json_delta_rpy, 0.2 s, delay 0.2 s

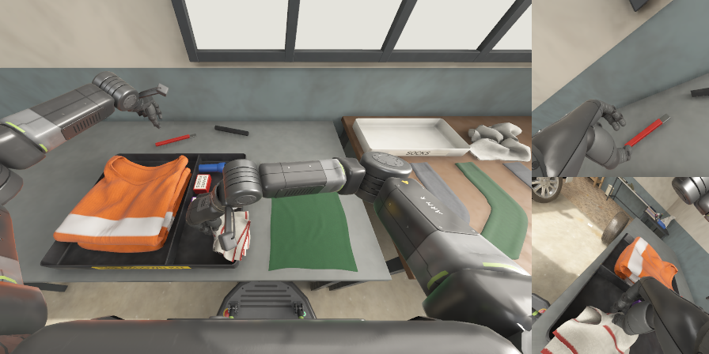R 272 152 90, 0 0 -100, 0 100 0, 0, tips 14 37 125, 25 48 125, 7 51 125, -10 43 56, -22 42 51. L 667 412 151, 14 4 -99, -93 -33 -14, 34, tips 15 -22 124, 24 -71 125, 6 -71 125, -10 -41 66, -22 -39 59. Base. Head 0 50. Camera 95 3 561, 60 0 -80, 0 -100 0

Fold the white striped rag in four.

{"right": {"position": {"x": 0.9, "y": 3.9, "z": -2.1}}}
